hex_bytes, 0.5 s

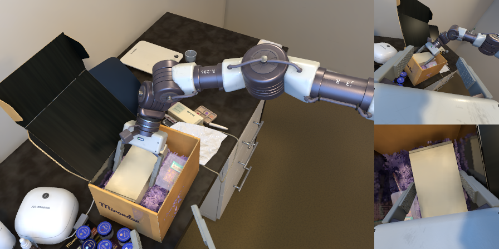R -143 785 506, -28 82 -51, -92 -8 38, 99. L -35 564 256, -31 7 95, 93 -21 31, 104. Camera 890, 0 75 66, 100 0 0

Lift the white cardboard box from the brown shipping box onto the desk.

7EF7FC82D8A37F586E0C58008017FC800800800000
